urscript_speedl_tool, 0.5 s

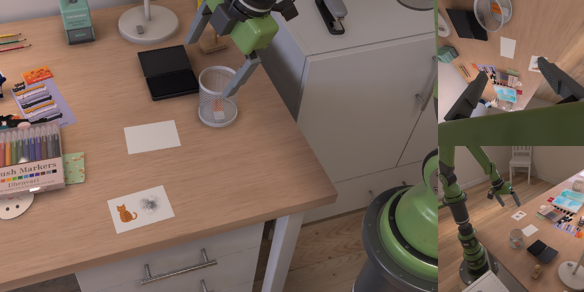R 6 531 650, -37 92 12, 56 33 -76, 104. Camera 759, 3 75 66, 100 -3 0

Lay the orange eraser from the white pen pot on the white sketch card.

speedl(in_tool([0.075, -0.044, 0.048, -0.22, 0.04, -0.70]), a=5)
rq_move(179)
